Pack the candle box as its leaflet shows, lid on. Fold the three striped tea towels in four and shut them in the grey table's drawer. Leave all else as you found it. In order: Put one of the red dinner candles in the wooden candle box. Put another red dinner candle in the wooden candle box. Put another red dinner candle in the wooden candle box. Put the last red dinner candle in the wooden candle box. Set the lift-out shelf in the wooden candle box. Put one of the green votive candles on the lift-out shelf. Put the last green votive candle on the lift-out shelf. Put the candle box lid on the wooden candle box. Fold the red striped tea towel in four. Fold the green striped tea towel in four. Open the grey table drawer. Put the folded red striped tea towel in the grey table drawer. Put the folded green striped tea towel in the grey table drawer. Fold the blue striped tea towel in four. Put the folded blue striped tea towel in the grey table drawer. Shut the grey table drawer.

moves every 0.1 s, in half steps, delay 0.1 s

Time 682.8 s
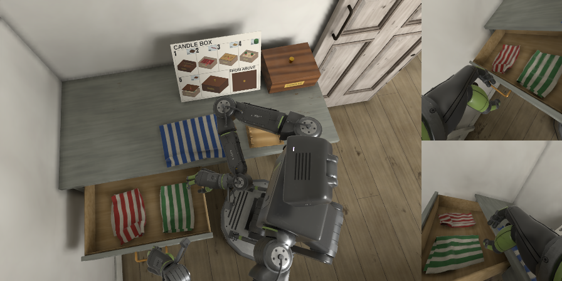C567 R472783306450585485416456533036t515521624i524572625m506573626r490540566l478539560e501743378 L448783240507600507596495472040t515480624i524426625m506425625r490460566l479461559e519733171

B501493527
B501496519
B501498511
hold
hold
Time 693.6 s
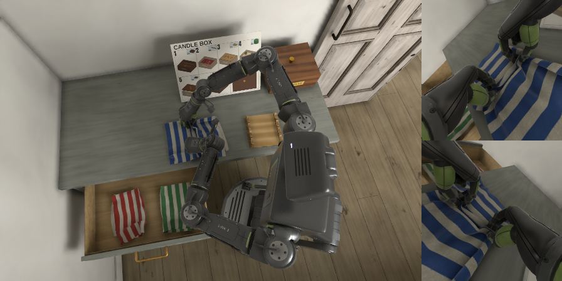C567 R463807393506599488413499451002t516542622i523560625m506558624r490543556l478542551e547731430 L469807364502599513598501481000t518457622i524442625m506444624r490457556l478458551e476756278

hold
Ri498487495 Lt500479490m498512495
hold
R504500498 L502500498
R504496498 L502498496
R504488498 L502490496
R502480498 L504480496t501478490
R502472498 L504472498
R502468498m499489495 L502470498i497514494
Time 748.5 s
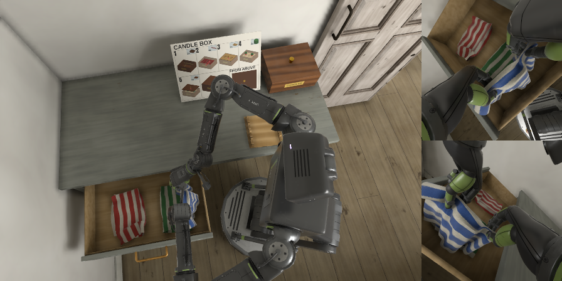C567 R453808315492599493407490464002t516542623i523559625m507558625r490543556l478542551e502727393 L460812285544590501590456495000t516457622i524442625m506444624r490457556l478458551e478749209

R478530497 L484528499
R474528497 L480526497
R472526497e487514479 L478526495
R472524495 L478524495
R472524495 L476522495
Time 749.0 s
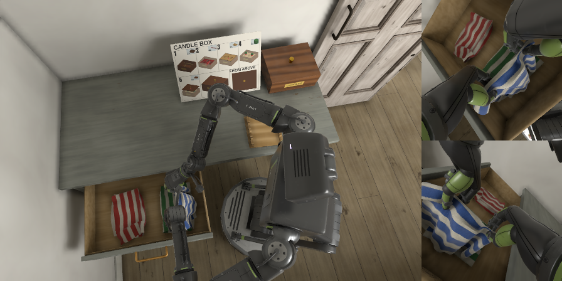C567 R446816314492599493407490464002t516542623i523559625m507558625r490543556l478542551e500732388 L454820284544590501590456495000t516457622i524442625m506444624r490457556l478458551e479752210

R470526495e493530482 L474522495
R468524497e498540488 L474520497
R470522495e497542486 L474520497
R470522495e497540484 L472520495e495502512
R468522495e495532476 L472518495
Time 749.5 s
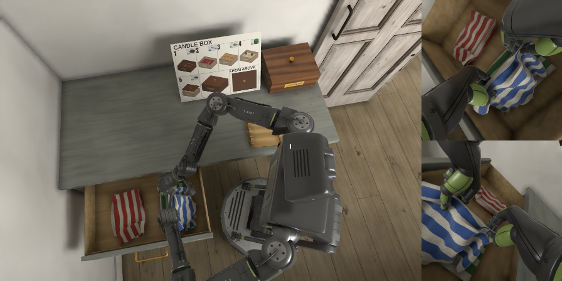C567 R436824312492599493407490464002t516542623i523559625m507558625r490543556l478542551e498742383 L446827282544590501590456495000t516457622i524442625m506444624r490457556l478458551e478754212

R468520495e493522472 L472514495
R468522497 L472516495
R468520495 L470514495
R466518495e495522466 L468512495
R468520495e497528466 L470512493
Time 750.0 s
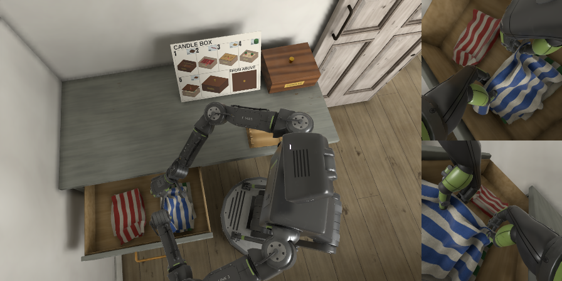C567 R427830311492599493407490464002t516542623i523559625m507558625r490543556l478542551e497747375 L437831281544590501590456495000t516457622i524442625m506444624r490457556l478458551e477755216

R470518495e497524464 L472510495
R474512497e497518468 L476508497
R482506499 L484504497
R492504500 L492502498
hold
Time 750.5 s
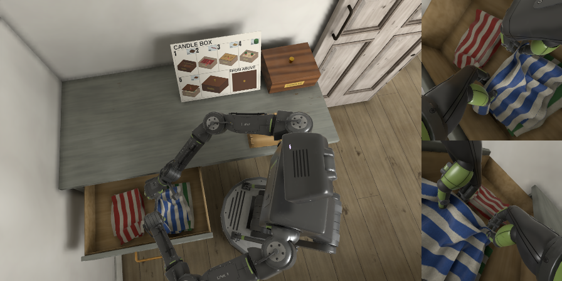C567 R420834310492599493407490464002t516542623i523559625m507558625r490543556l478542551e496751368 L431834280544590501590456495000t516457622i524442625m506444624r490457556l478458551e476756219

Ri498487496
R502498502
L502498500
Ri498487495
Rm498487494 L502498500500498500500
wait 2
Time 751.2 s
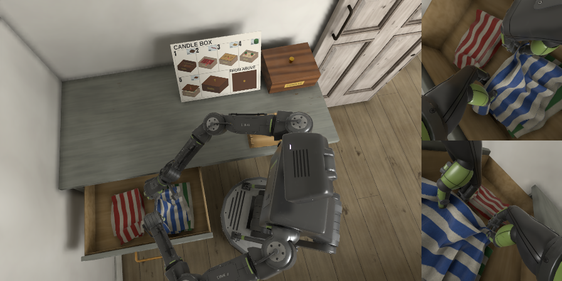C567 R420834310492599493407490464001t516542623i524559625m506558625r490543556l478542551e496752368 L431834280544590501590456495000t516457622i524442625m506444624r490457556l478458551e476756219

hold
R500498504 L500496498
R496498508 L498496494
R494498510 L496496492
R492498510 L496498492
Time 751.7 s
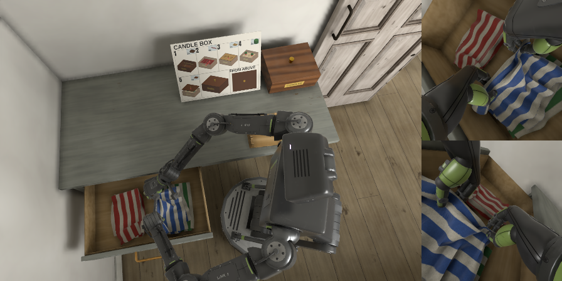C567 R419834310492599492407490464001t516542623i524559625m505557625r490543556l478542551e496752367 L430834279544590502590456495000t517456622i524441625m506444624r490457556l478458551e476756218

R492498508502500500500t502516494i498491497m500492496r500499502l500499501 L492498494t501487494i498510496m500507497r500501502l500501501
R492498506t500500499i499499499m501500498r500498506l501498505 L488498495t499502500i499502499m500499500r500502506l501502505
R488496506t499487501i500507500m501509500l501497506e502514490 L482498493t498516502i500492500m500490501r500501506
R488496504t499488501i500505500m501506500r500499508l501498506e504518490 L476498493t498514502i500495500m500493501r500501507l501501506
R490494498t499483502i500510501m500511501l500499504e503514488 L472496497t499520502i500487500m500486501r500501505l500501504
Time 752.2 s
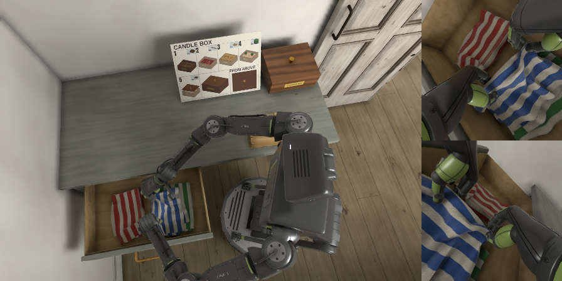C567 R416834311492599493407490464015t515533624i524563625m506563625r490541562l479539557e496754365 L425834277544590501590456496016t515468624i524436625m506436625r490459562l479460556e475756220

R492490496t500492501i500506501m500505501r500499503l500500502e501510488 L472494497t500507500i500495500m500495500
R494484496t500494500i500506500m500506500r500500501l500500501e500504492 L474492497t500510500i500490500m500490500
R496480498t500497500i500504500m500504500e500500496 L474488495t500503500i500497500m500497500l500500501
R498476498t500497500e502498502 L480480497t500507500i500494500m500494500
R502470500t500497500i500503500m500503500e498494508 L490470498i500496500m500496500
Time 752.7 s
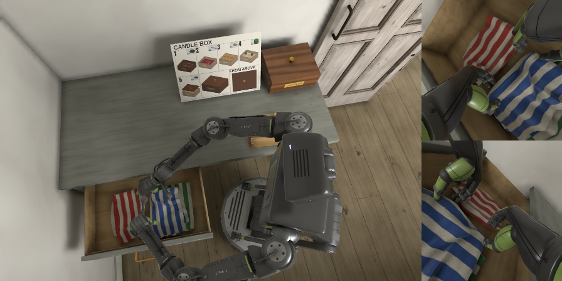C567 R413830310492599493407490464034t515523624i524571625m506572625r490540566l479539559e496754364 L417832276544590501590456495039t515480624i524426625m506426625r490460566l478461560e473755225

R506458500 L498456498
R508444500t500497500i500502500m500502500 L504446498t500502500
R510440500 L508442500
R510442502t500497500i500502500m500502500 L508442498t500501500i500499500m500499500
R512444501 L510444498
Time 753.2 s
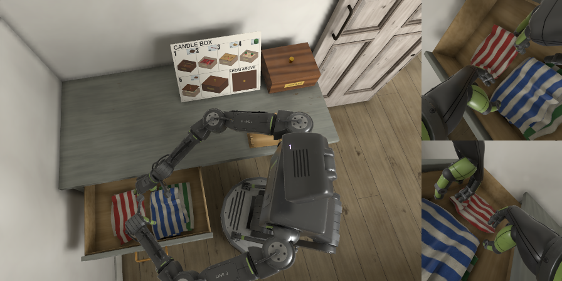C567 R414816310492599493407490464040t515519624i524574625m506574625r490540566l479539559e495746371 L418818275544590502590456496046t515484624i524423625m506422625r490460566l478461560e473750220

R516444503t500498500i500502500m500502500e499462522 L512446496500502500500t500501500e501470482
R522446507500502500500e501460526 L518446495500502504500
R526448507500504500500t500498500i500502500m500502500 L524446495500502508500
R528448509 L528448495500502508500
R530450509500502500500t500498500i500502500m500502500 L530450493500502508500t500501500i500499500m500499500
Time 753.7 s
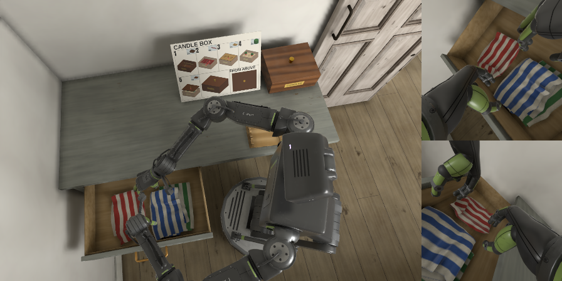C567 R420802311491599494407490465045t515517624i524577625m506577625r490540566l479539559e496736379 L422804274539592501592461494048t515485624i524422625m506422625r490460566l478461560e475742212

R530450509500504500500 L532452491500502510500
R530450511500504500500t500498500i500502500m500502500 L532452491500502510500
R530450511500504498500m500501500e511464524 L532450493500502508500
R528454509e509464518 L530454493500502508500
R518470505500502500500 L518472495
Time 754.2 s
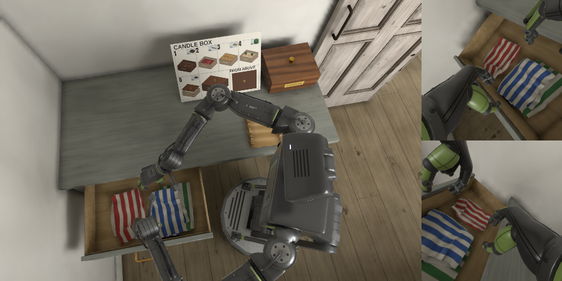C567 R428789314491599494406490469049t514515624i524579625m506579625r490540566l479539559e499727386 L430792271530595501595470492049t515485624i524421625m506421625r490460566l478461560e480738203

L506490500
L502500502
L502498502500500500500
hold
hold
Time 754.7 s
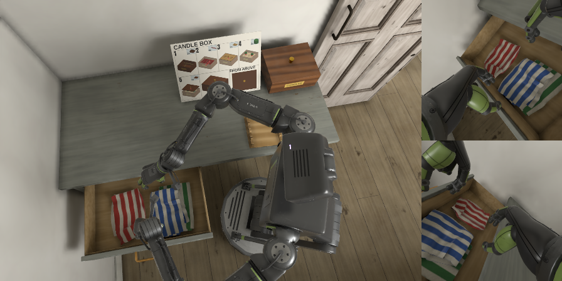C567 R428788314491599494405490469050t514514624i524579625m506579625r490540566l479539559e499727386 L431791271530595501595470492049t515485624i524421625m506421625r490460566l478461560e480737202

hold
Rt501499500i500502500m500499500
Rt500494501i498508501m499489495
Rt500484501i495516501m498474480
Rt500478500i494522499m499468462
Rt501480498i494516498m501478459
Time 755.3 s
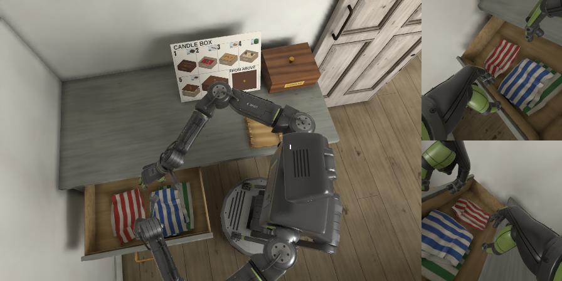C567 R428788314491599494405490469057t515504625i520592627m504559612r490540566l479539559e499727386 L431790271530595501595470492049t515485624i524421625m506421625r490460566l478461560e480737202

Ri496509497m501491471
Rt500495499m501498487
Rm501499495
Rm500500498
hold
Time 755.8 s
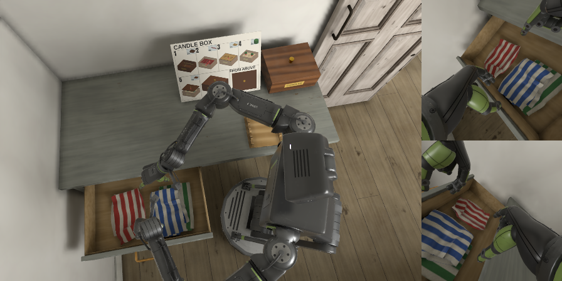C567 R428788314491599494405490469071t515488623i515605624m506544574r490540566l479539559e499727386 L431790271530595501595470492049t515485624i524421625m506421625r490460566l478461560e480737202

hold
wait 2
R506500500500496500500t500504501i500497501 L502498500
R512504496500492500500t500505501i500495502 L502496498
R518510491502484498500 L502496494
R525516487502478498500t500503501i500495501 L504494492
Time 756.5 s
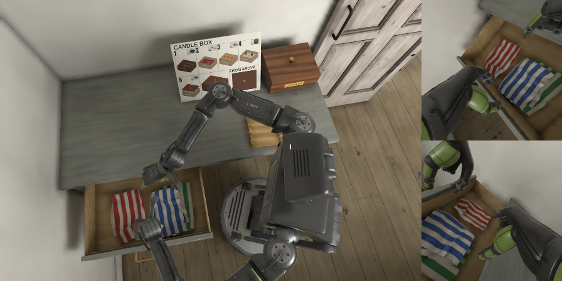C567 R430789312492600494408491463065t515493624i515602625m506544574r490540566l479539559e499727387 L431790270530595501595470492049t515485624i524421625m506421625r490460566l478461560e481737202

R529520483502472500500t500507502i500492502 L504494490500500502500
R533524481502468498500t500505500i500497500 L503492488
R535524481504468498500t500505501i500496501 L503492486
R535524479504466498500t500511501i500489501m500500497r500500497l500501498 L503494486500500502500
R535524477502466498500t500501499i500498499m501500500r499500500l500500501 L503494486
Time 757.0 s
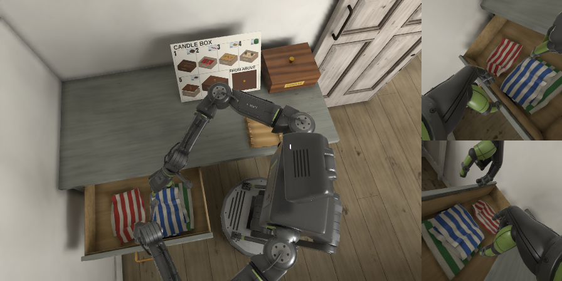C567 R438796307496600496423494437052t515501626i515592627m506544573r490541565l478539559e499730387 L431789266528596501596472492049t515485624i524421625m506421625r490460566l478461560e483737199

R533524479502468498500m500500501r500500501e496510492 L501494486
R533524481502466498500t500497498i500504498e496510490 L501492488
R533524481502466498500t500501500i500499500l501500500 L503492488500500502500
R535524481502468498500t500513501i500487501m500500498r500500498l501501498 L503494488
R535524479504468500500t500506500i500494500m501500500r499500500l501500500 L503494488
